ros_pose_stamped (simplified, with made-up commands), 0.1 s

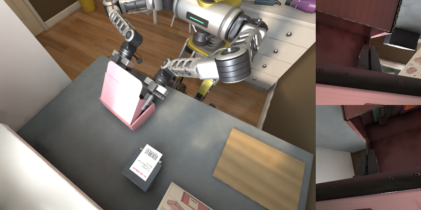R 528 -142 894, 79 1 -61, 1 100 4, 2. L 526 61 869, 91 8 -40, -10 99 -4, 2. Base. Camera 695 360 1459, -32 -38 -87, -70 71 -5
right_pose: {position: {x: 0.5275, y: -0.1422, z: 0.8937}, orientation: {x: 0.013, y: 0.897, z: 0.014, w: 0.441}}
right_gripper: {position: 0.0021}
left_pose: {position: {x: 0.5265, y: 0.0608, z: 0.8691}, orientation: {x: -0.052, y: 0.836, z: 0.011, w: 0.546}}
left_gripper: {position: 0.0024}
base: {forward: 0.0000, left: 0.0000, turn_left: 0.000}

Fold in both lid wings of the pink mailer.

right_pose: {position: {x: 0.5284, y: -0.1427, z: 0.8938}, orientation: {x: 0.014, y: 0.899, z: 0.016, w: 0.438}}
right_gripper: {position: 0.0161}
left_pose: {position: {x: 0.5278, y: 0.0609, z: 0.8681}, orientation: {x: -0.053, y: 0.836, z: 0.011, w: 0.546}}
left_gripper: {position: 0.0001}
